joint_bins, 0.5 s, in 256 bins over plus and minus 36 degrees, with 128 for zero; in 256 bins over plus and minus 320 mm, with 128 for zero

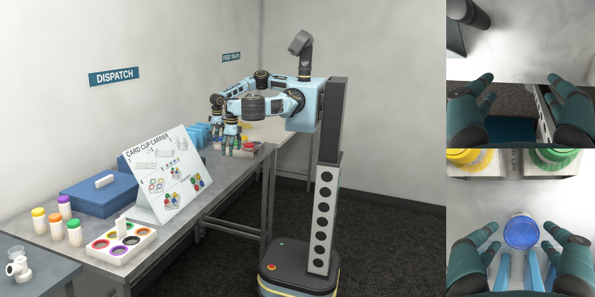R joints 99 11 -116 69 -73 71 145, 539 -44 923, 0 0 -100, 2 100 0, 70, tips 18 -42 131, 19 44 131, -19 43 131, -19 -43 131. L joints 120 77 -126 138 -91 81 -33, 334 256 967, 0 0 -100, -3 -100 0, 84, tips 18 50 131, 19 -50 131, -19 -50 131, -19 50 131. Torso joints 721. Base. Camera -246 1768 1530, 36 -87 -32, -92 -38 0

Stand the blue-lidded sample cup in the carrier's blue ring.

128 127 128 128 128 128 128 115 128 133 128 128 123 128 128 123 128 128 133 128 128 128 128 128 128 128 128 192 128 128 128 128 128 128 128 128 128 128 128 128 128 128 128 128
